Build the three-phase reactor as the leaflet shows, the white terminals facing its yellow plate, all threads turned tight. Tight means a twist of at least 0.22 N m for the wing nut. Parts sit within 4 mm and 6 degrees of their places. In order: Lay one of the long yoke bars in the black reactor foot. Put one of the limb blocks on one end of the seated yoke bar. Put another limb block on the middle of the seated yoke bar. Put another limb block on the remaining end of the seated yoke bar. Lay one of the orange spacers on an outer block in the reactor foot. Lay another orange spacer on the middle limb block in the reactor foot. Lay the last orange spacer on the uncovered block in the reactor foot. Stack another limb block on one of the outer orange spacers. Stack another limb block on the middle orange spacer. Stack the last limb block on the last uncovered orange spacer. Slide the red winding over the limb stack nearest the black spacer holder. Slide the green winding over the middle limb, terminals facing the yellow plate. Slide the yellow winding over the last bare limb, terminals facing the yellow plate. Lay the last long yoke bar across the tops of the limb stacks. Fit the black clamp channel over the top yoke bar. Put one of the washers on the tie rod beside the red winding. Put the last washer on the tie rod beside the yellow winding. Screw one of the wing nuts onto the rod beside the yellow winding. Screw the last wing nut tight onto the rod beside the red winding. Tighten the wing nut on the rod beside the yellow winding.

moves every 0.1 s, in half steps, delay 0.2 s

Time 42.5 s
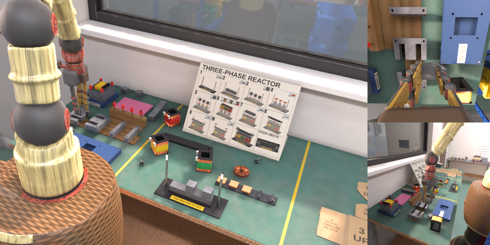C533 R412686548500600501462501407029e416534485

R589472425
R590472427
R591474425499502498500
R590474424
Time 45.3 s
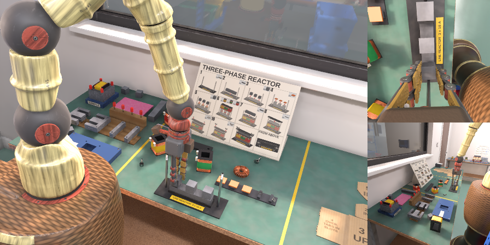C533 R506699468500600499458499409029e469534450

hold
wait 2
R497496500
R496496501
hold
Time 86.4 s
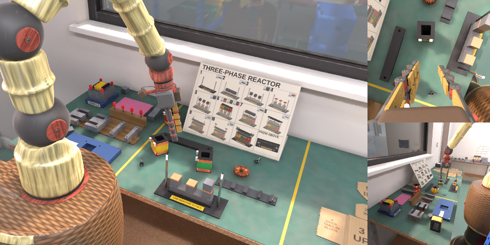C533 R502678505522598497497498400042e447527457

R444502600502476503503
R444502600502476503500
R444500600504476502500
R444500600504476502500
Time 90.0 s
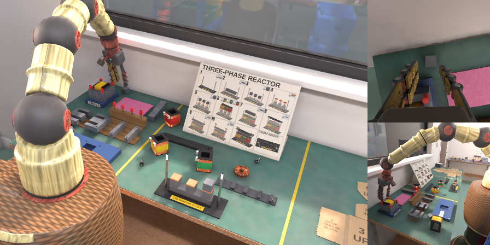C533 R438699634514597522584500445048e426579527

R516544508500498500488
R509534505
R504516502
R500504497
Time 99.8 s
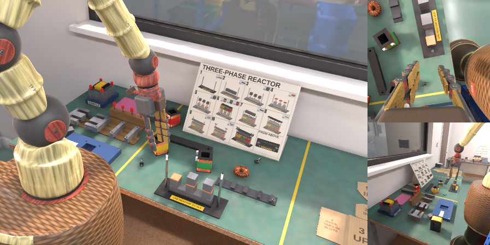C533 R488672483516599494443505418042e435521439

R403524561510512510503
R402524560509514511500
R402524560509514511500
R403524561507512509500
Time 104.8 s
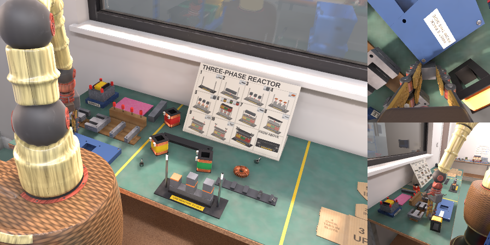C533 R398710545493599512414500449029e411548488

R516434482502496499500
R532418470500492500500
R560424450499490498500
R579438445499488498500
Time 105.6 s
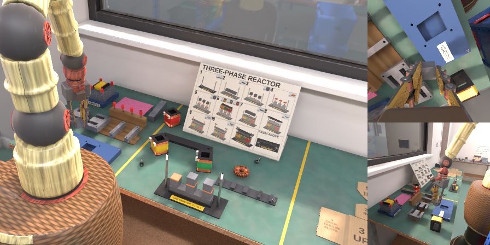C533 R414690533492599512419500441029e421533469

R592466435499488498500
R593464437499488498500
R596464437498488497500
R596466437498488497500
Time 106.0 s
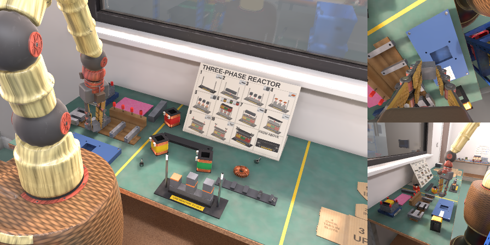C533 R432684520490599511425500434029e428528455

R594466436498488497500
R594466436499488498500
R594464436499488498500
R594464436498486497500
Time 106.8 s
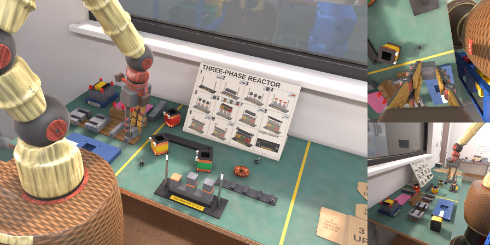C533 R470671494488599508439499421029e433523437

R594466436498486497500
R594470436498486497500
R593490437499486498500
R587516442499486498500
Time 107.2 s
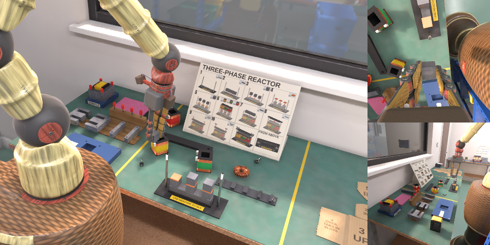C533 R489664481488599508446500416029e436521435

R562556459497488500500
R534590476498490497500
R511606489
R503598498500496497500
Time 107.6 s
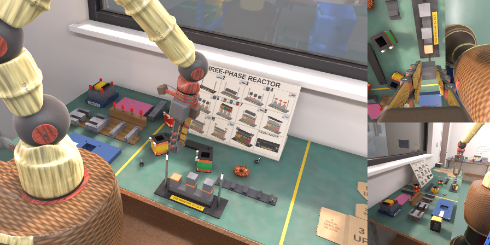C533 R505668470486599506454499411029e448524437

R497572500
R499546498500498497500
R499520498
hold
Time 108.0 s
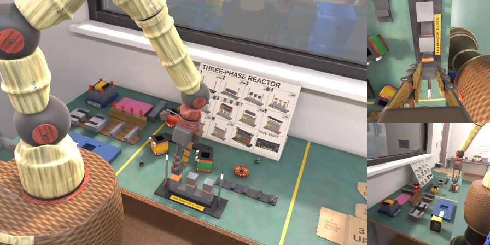C533 R507688468486599505457498410029e462533442

hold
hold
hold
hold
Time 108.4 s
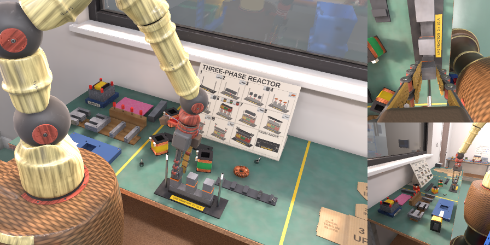C533 R507691468487599505457499410029e463534443

hold
R496496501
hold
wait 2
R496500501
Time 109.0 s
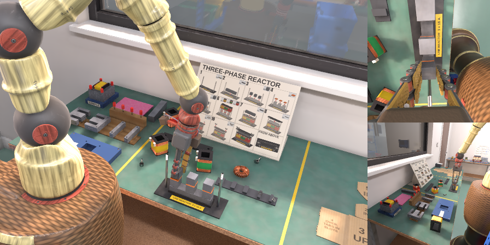C533 R507691469487599505457499410029e463535443

R496504501
R496506501
R497502500
R497500500
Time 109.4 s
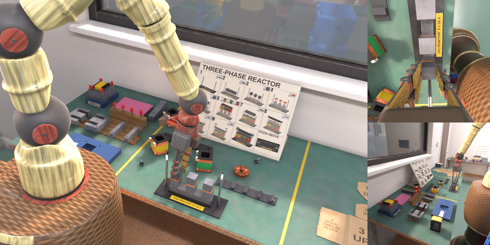C533 R507692469487599505457499410029e464535444

hold
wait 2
R497500500502498499513
hold
R496500498500500500500
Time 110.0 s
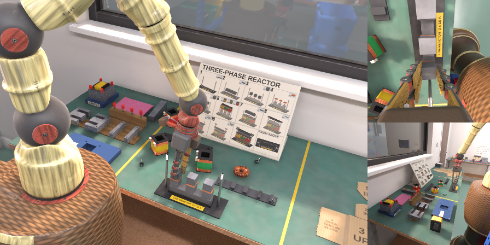C533 R506693469487599505457499410029e464535444

hold
R499498498
hold
hold
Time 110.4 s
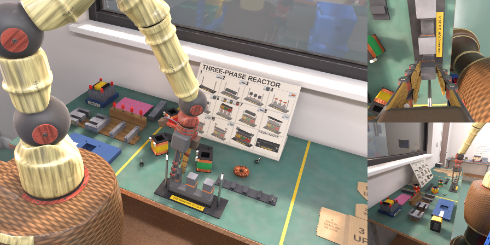C533 R506693469487599505458499409037e464536444

hold
hold
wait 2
R499480498
R503458498
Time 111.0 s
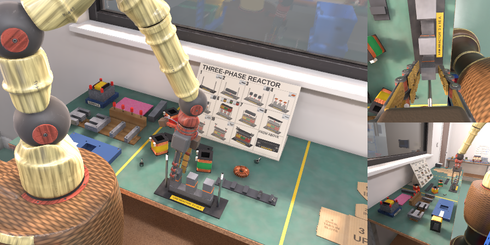C533 R506693469487599505458499409042e464536444

R508424497500504500500
R509404498499508498503
R507404525498510497500
R503422559496514498506
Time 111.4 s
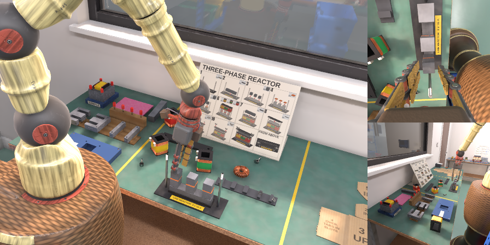C533 R508682469488599505456499410042e460531441

R498460591496514498500
R494494609499514498504
R489516615499514498500
R488518614499514498503
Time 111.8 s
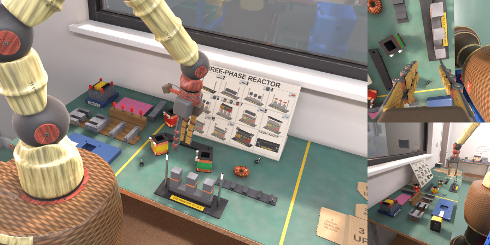C533 R508670482491599504448498415049e452526442

R485520614500514497500
R485520614500514497504
R487520612500514497500
R488520614500514497504
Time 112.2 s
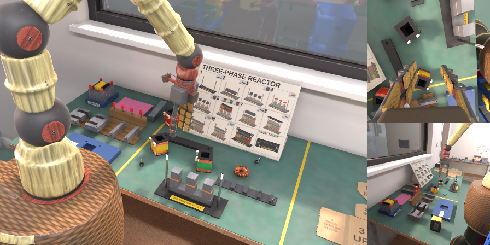C533 R507674506493600502439497421055e456530454

R488522614502514496500
R488522614502514496504
R487522612500514497500
R488520614500514497504
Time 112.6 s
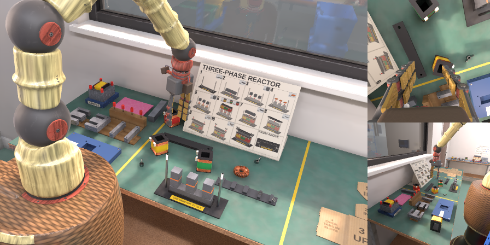C533 R505679530495600501432498427063e459536469

R488522614502512496500
R488520614502512496503
R487520610500514497500
R489520603500514497500
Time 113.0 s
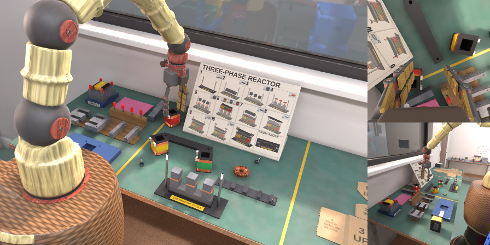C533 R503684554498600500425499434070e461545484

R494522573
R497520541503504498500
R498512514
hold
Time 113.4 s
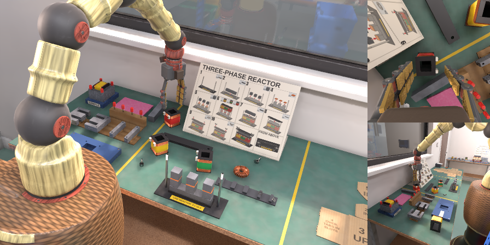C533 R501689573500600499420499440072e461555498

R502496499
hold
R502498499
hold
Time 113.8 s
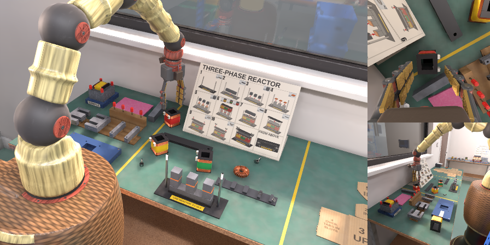C533 R501690574500600500420500440072e461557499

hold
hold
R502496496
R503496495
hold
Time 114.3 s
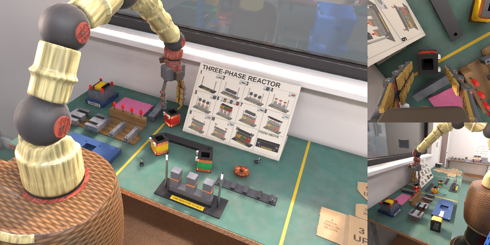C533 R501690574500600500420500440072e461557499

hold
hold
R502508499
R503522498500500500497
R505540496
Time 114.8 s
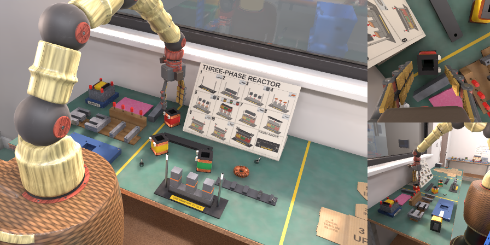C533 R501690573500600500420500440072e461557499

R506548498500500500489
R503542498
R499530496
R500512497
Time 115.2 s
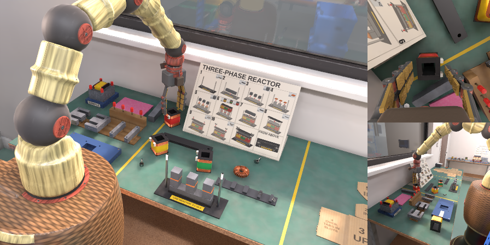C533 R502698574500600500420500440072e463561502

R499502496
hold
R500498497500500500460
R500498497500500500460
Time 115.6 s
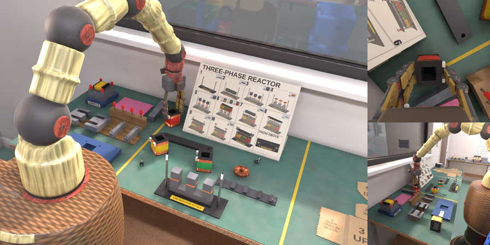C533 R502702573500600500420500440061e464564503

R500498497500500500460
R500496497500500500490
R500496497500500500490
R500496497500500500490
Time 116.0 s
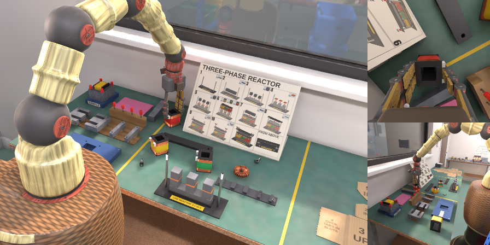C533 R502702573500600500420500440055e464564503

hold
hold
hold
hold
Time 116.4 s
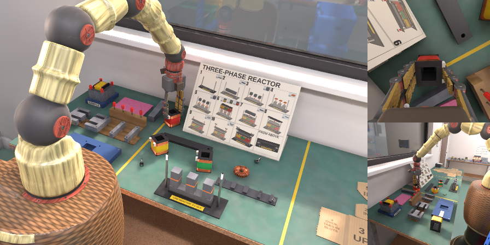C533 R502702573500600500420500440054e464564503

R500480497e500504500
R500460497e497492492
R502424493503496500500e494470482
R505398483503492500500e492454471
R513408449500488500500
R523436416498488501500
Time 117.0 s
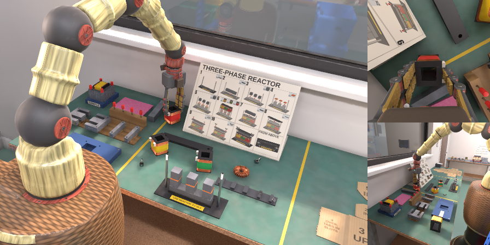C533 R502696573500600500420500440054e462560500

R531464394498488501500
R533476390500488500500
R530486387497486500500
R529484388497486500500
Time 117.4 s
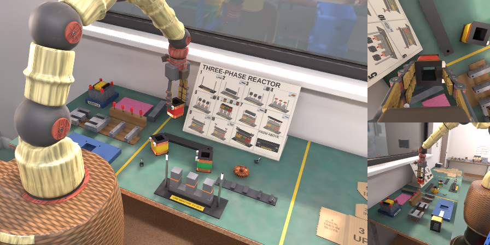C533 R506682558500600501426501433054e461548487

R530484390497488500500
R530484390499488498500
R530486387499488498500
R530486387498488501500
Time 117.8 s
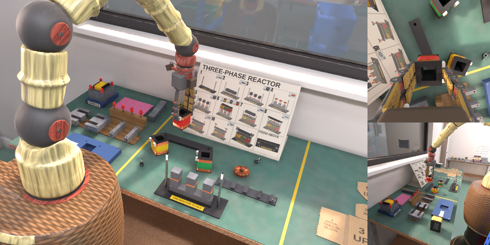C533 R512680536500600500432500426054e462540474

R529486388498488501500
R530486390497488500500
R530484390497488500500
R529484388497488500500
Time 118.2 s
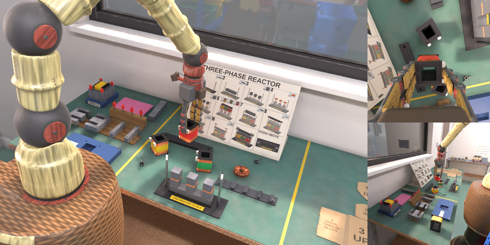C533 R518678512499600501439500421054e462535462

R529484388499488498500
R529486388499486498500
R529484388497486500500
R527486389497488500500
